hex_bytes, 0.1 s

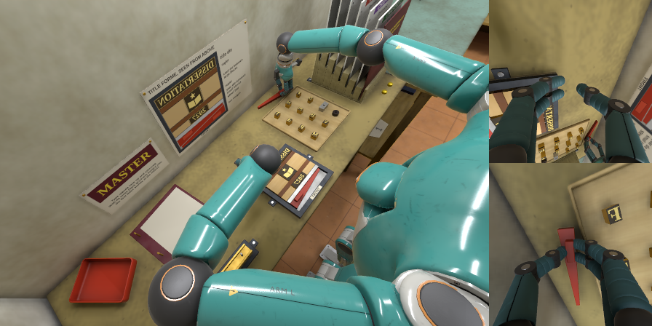R 114 710 815, 1 99 11, 53 9 -84, 7, tips 0 -13 145, 12 11 147, -12 12 146. L -43 646 352, -23 91 35, -71 -40 58, 17, tips 0 18 145, 12 -16 147, -12 -17 147. Base. Camera 740, -7 85 52, 100 8 0

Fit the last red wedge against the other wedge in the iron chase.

8057FB7C9800800800FFF800800800800800800800800800800800800800800800DCD800800800800800800800800800800800800
